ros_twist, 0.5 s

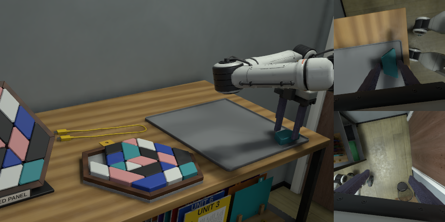R 483 -473 226, 0 0 -100, 0 -100 0, 128. L 357 118 35, 0 1 -100, -95 -32 0, 58. Base. Camera -821 1101 692, 83 -39 -39, -37 -92 11

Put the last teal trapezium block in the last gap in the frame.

right_twist: {linear: {x: 0.000, y: 0.000, z: 0.000}, angular: {x: 0.00, y: 0.00, z: 0.00}}
right_gripper: {position: 0.128}
left_twist: {linear: {x: 0.000, y: 0.000, z: -0.001}, angular: {x: 0.00, y: 0.00, z: 0.00}}
left_gripper: {position: 0.018}
cmd_vel: {linear: {x: 0.000, y: 0.000}, angular: {z: 0.000}}
